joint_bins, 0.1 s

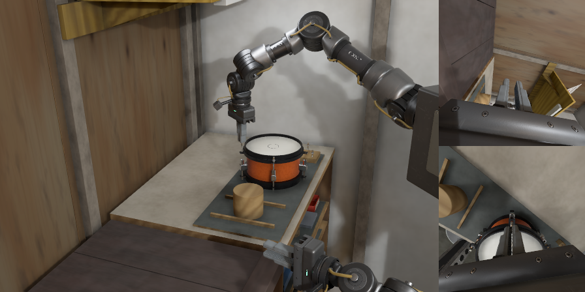R joints -29 126 -10 82 -50 36 -86, 409 -690 178, 0 0 -100, 13 -99 0, 4. L joints 45 24 -53 100 -17 -9 142, 618 -36 189, 51 -86 -2, 1 -1 100, 14. Torso joints 691. Camera 1016 764 821, -31 -87 -39, -94 35 -3

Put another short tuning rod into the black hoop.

124 126 129 128 131 126 129 1 128 128 128 128 128 128 128 31 128
